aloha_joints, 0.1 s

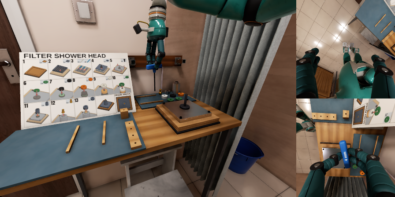R joints 48 89 -19 102 95 -102 54, 418 -434 217, 2 3 -100, 89 -45 0, 11, tips 0 -14 145, 12 12 146, -12 15 146. L joints 121 78 -65 115 -53 102 -16, 342 184 389, 0 -7 -100, 4 -100 7, 126, tips 0 75 145, 12 -74 147, -12 -74 147. Torso joints 465. Base. Head -52 22. Camera 165 -73 252, 58 -73 -37, -78 -62 0
[2.109, 1.365, -1.142, 2.014, -0.924, 1.773, -0.281, 1.00, 0.000, 0.075, 0.145, 0.012, -0.074, 0.147, -0.012, -0.074, 0.147, 0.834, 1.550, -0.324, 1.789, 1.665, -1.780, 0.951, 0.08, 0.000, -0.014, 0.145, 0.012, 0.012, 0.146, -0.012, 0.015, 0.146, 0.465, 0.000, 0.000, 0.000, -0.900, 0.383]

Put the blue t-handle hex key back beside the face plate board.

[2.110, 1.364, -1.142, 2.013, -0.924, 1.773, -0.281, 1.00, 0.000, 0.075, 0.145, 0.012, -0.074, 0.147, -0.012, -0.074, 0.147, 0.872, 1.494, -0.353, 1.787, 1.647, -1.788, 0.567, 0.00, 0.000, 0.006, 0.136, 0.012, 0.000, 0.141, -0.012, -0.006, 0.136, 0.465, 0.000, 0.000, 0.000, -0.899, 0.383]
